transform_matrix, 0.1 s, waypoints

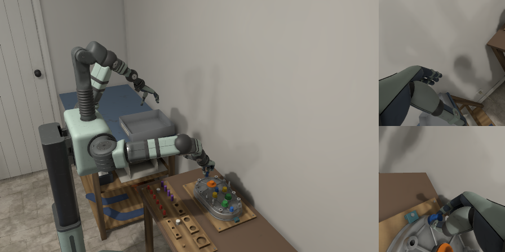R 613 -101 79, 1 2 -100, 94 34 1, 4, tips 13 28 104, 13 52 105, 6 38 53, -8 36 47. L 462 333 346, 0 0 -100, -100 0 0, 81, tips 13 10 103, 18 -89 104, 3 -89 105, -11 -90 102. Base. Camera -140 -1276 1108, 42 78 -47, 89 -46 3
right matrix: -0.339 0.941 0.006 0.613 0.941 0.339 0.017 -0.101 0.014 0.011 -1.000 0.079; gripper: 0.004; thumb: 0.013 0.028 0.104; index: 0.013 0.052 0.105; middle: 0.006 0.038 0.053; ring: -0.008 0.036 0.047
left matrix: 0.000 -1.000 -0.002 0.462 -1.000 0.000 0.000 0.333 0.000 0.002 -1.000 0.346; gripper: 0.081; thumb: 0.013 0.010 0.103; index: 0.018 -0.089 0.104; middle: 0.003 -0.089 0.105; ring: -0.011 -0.090 0.102
base: 0.000 0.000 0.000

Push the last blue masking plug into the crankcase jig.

right matrix: -0.338 0.941 0.005 0.613 0.941 0.338 0.017 -0.101 0.014 0.010 -1.000 0.069; gripper: 0.000; thumb: 0.015 0.041 0.100; index: 0.015 0.040 0.102; ring: -0.008 0.035 0.047
left matrix: 0.000 -1.000 -0.001 0.463 -1.000 0.000 0.000 0.332 0.000 0.001 -1.000 0.346
